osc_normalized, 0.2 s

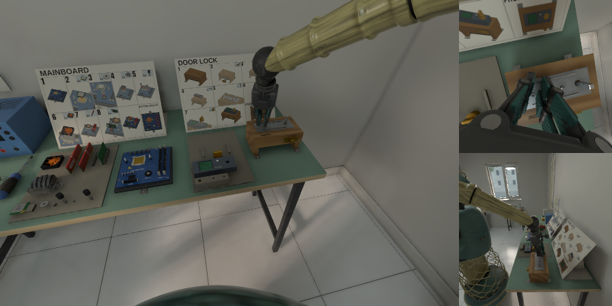R 802 -7 915, 25 -4 -97, -13 -99 1, 14. Camera 132 13 1343, 73 12 -68, 16 -99 0

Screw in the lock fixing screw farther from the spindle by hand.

[-0.008, 0.035, 0.002, 0.004, 0.001, 0.600, 0.75]
